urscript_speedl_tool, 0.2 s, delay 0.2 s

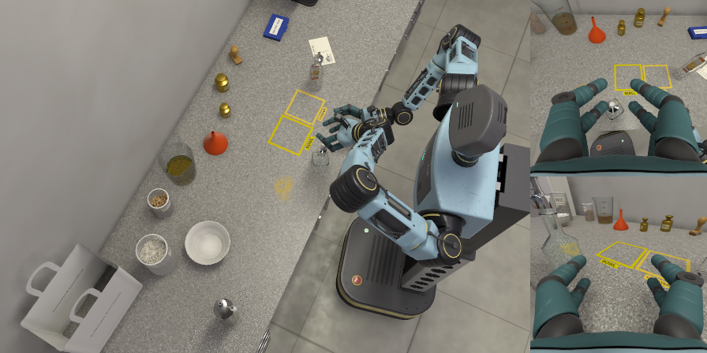R 238 1695 873, -98 17 -12, -12 -1 99, 85, tips 19 -50 131, 19 51 131, -19 51 131, -19 -51 131. L 168 1513 751, -62 70 35, 47 -2 88, 29, tips 19 23 131, 19 -23 131, -19 -23 131, -19 23 132. Camera 2669, -2 93 37, 100 2 0

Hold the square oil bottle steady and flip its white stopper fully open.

speedl(in_tool([-0.015, -0.184, 0.038, 0.03, -0.06, 0.00]), a=5) # right
rq_move(60) # right
set_thumb([0.000, 0.000, 0.000]) # right
set_index([0.000, 0.000, 0.000]) # right
set_middle([0.000, 0.000, 0.000]) # right
set_ring([0.000, 0.000, 0.000]) # right
speedl(in_tool([-0.018, -0.003, 0.019, 0.10, -0.05, -0.09]), a=5) # left
rq_move(189) # left
set_thumb([0.000, 0.000, 0.000]) # left
set_index([0.000, 0.000, 0.000]) # left
set_middle([0.000, 0.000, 0.000]) # left
set_ring([0.000, 0.000, 0.000]) # left
